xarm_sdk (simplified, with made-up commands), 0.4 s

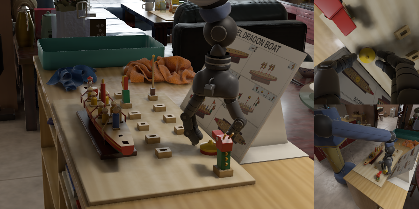R 870 -422 50, -2 1 -100, -48 88 2, 52, tips 0 -38 176, 15 37 178, -15 37 178. Camera 41 -1227 525, 60 73 -32, 78 -62 2
arm.set_servo_cartesian([869.6, -422.3, 50.0, 179.1, -0.5, -151.3])
arm.set_gripper_position(289)
arm.move_thumb(0.0, -37.6, 176.1)
arm.move_index(15.2, 36.6, 177.7)
arm.move_middle(-15.2, 36.6, 177.8)

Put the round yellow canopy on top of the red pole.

arm.set_servo_cartesian([869.6, -422.1, 32.1, 179.1, -0.4, -151.3])
arm.set_gripper_position(300)
arm.move_thumb(0.0, -38.8, 176.4)
arm.move_index(15.2, 37.1, 178.1)
arm.move_middle(-15.2, 37.2, 178.1)
